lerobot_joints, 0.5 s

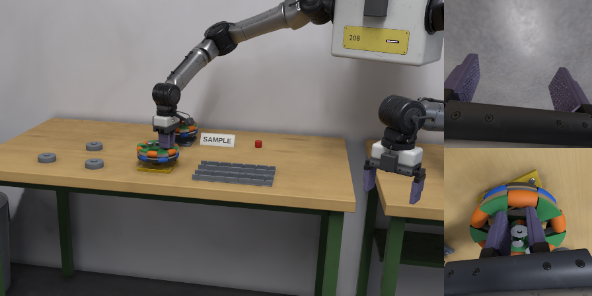R joints 29 68 -58 77 76 -61 81, 415 -572 97, 0 0 -100, 96 27 0, 23. L joints 44 37 -46 85 54 -97 32, 563 289 210, 0 0 -100, 0 100 0, 94. Torso joints 531. Base. Camera 1630 685 645, -73 -61 -31, -64 76 2
{"right_j1.pos": 29.0, "right_j2.pos": 68.5, "right_j3.pos": -57.7, "right_j4.pos": 77.2, "right_j5.pos": 75.6, "right_j6.pos": -60.8, "right_j7.pos": 80.6, "right_grip.pos": 25, "left_j1.pos": 44.2, "left_j2.pos": 36.7, "left_j3.pos": -45.9, "left_j4.pos": 85.4, "left_j5.pos": 53.7, "left_j6.pos": -97.5, "left_j7.pos": 32.0, "left_grip.pos": 100, "t1.pos": 531.2, "forward.pos": 0.0, "left.pos": 0.0, "turn_left.pos": 0.0}

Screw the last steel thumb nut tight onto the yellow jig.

{"right_j1.pos": 28.4, "right_j2.pos": 68.0, "right_j3.pos": -56.1, "right_j4.pos": 76.7, "right_j5.pos": 75.2, "right_j6.pos": -61.3, "right_j7.pos": 97.7, "right_grip.pos": 10, "left_j1.pos": 44.2, "left_j2.pos": 36.7, "left_j3.pos": -45.9, "left_j4.pos": 85.4, "left_j5.pos": 53.7, "left_j6.pos": -97.5, "left_j7.pos": 32.1, "left_grip.pos": 100, "t1.pos": 531.2, "forward.pos": 0.0, "left.pos": 0.0, "turn_left.pos": 0.0}
